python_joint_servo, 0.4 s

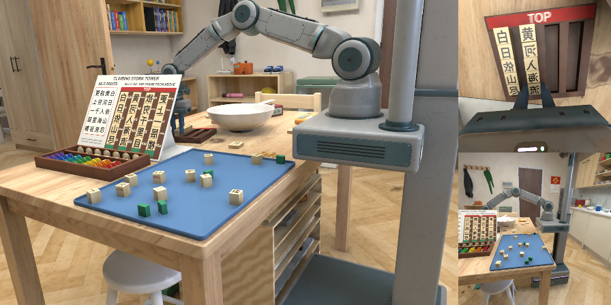R joints 6 63 16 64 -18 55 -90, 722 23 41, 1 0 -100, -98 -20 -1, 23. Torso joints 496. Base. Camera -159 1058 334, 51 -81 -28, -85 -52 -5
arm.servo_j([0.102, 1.105, 0.275, 1.109, -0.308, 0.955, -1.572])
arm.gripper.move(0.023)
torso.move(0.496)
base.move(0.000, 0.000, 0.000)

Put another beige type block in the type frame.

arm.servo_j([0.105, 1.109, 0.274, 1.115, -0.308, 0.945, -1.573])
arm.gripper.move(0.033)
